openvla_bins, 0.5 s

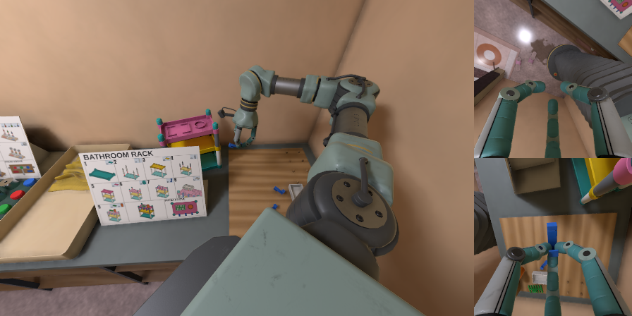R 14 -56 671, -17 78 60, 50 -46 74, 6, tips 0 -12 146, 10 6 147, -9 5 146. L -415 266 140, 13 62 77, 46 -73 50, 29, tips 0 22 147, 20 -11 147, -20 -11 147. Base. Head -49 46. Camera 676, 0 -70 -72

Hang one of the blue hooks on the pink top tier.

51 121 68 131 87 104 0 128 128 128 128 128 128 128 128 128 136 71 168 152 113 58 53 128 128 128 128 128 128 128 128 128 128 128 128 128 128
